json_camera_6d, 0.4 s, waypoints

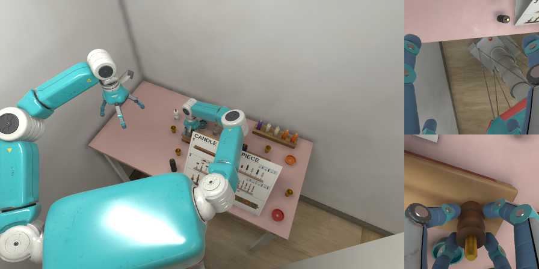R -55 -14 1327, 0 55 84, -60 -67 43, 37, tips 0 -25 123, 26 0 123, 0 25 123, -26 0 124. L -294 -90 882, 0 54 84, 97 -20 13, 126, tips 0 73 123, 73 0 123, 0 -73 123, -73 0 123. Base. Camera 1177, 0 -54 -84
{"right": {"position": [-0.055, -0.014, 1.327], "rotation": [-0.798, 0.504, -0.330, -0.602, -0.670, 0.434], "gripper": 0.037, "thumb": [0.000, -0.025, 0.123], "index": [0.026, 0.000, 0.123], "middle": [0.000, 0.025, 0.123], "ring": [-0.026, 0.000, 0.124]}, "left": {"position": [-0.294, -0.090, 0.882], "rotation": [-0.243, -0.815, 0.526, 0.970, -0.205, 0.131], "gripper": 0.126, "thumb": [0.000, 0.073, 0.123], "index": [0.073, 0.000, 0.123], "middle": [0.000, -0.073, 0.123], "ring": [-0.073, 0.000, 0.123]}, "base": [0.000, 0.000, 0.000]}

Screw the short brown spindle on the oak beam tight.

{"right": {"position": [-0.056, -0.014, 1.327], "rotation": [-0.040, 0.838, -0.544, -0.999, -0.036, 0.019], "gripper": 0.037, "thumb": [0.000, -0.025, 0.123], "index": [0.026, 0.000, 0.123], "middle": [0.000, 0.025, 0.123], "ring": [-0.026, 0.000, 0.124]}, "left": {"position": [-0.294, -0.090, 0.882], "rotation": [-0.243, -0.815, 0.525, 0.970, -0.205, 0.131], "gripper": 0.126, "thumb": [0.000, 0.073, 0.123], "index": [0.073, 0.000, 0.123], "middle": [0.000, -0.073, 0.123], "ring": [-0.073, 0.000, 0.123]}, "base": [0.000, 0.000, 0.000]}
